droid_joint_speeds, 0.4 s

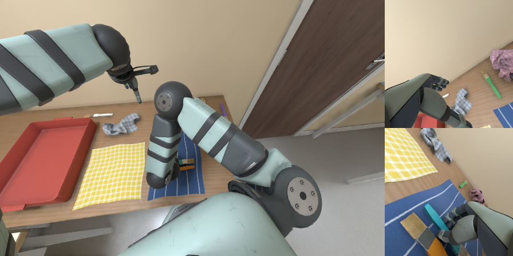R joints 110 -18 48 124 73 25 68, 367 -43 16, 0 1 -100, 96 -29 -1, 15, tips 13 24 105, 18 51 106, 4 51 105, -10 49 102. L joints 139 -5 58 77 60 -19 -7, 561 -28 316, 0 0 -100, -100 0 0, 81, tips 13 10 103, 18 -89 104, 3 -89 105, -11 -90 102. Torso joints 718. Base. Head -28 55. Camera 118 -34 641, 50 -27 -82, -47 -88 0

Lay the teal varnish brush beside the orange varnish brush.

[0.00, 0.00, 0.00, 0.00, 0.00, 0.00, 0.00, 0.69, 0.000, -0.011, 0.000, -0.001, 0.020, -0.002, 0.000, 0.014, 0.001, 0.000, 0.019, 0.000, 0.00, 0.00, 0.00, 0.00, 0.00, 0.00, 0.00, 0.00, 0.000, 0.000, 0.000, 0.000, 0.000, 0.000, 0.000, 0.000, 0.000, 0.000, 0.000, 0.000, 0.000, 0.000, 0.000, 0.000, 0.00, 0.00]
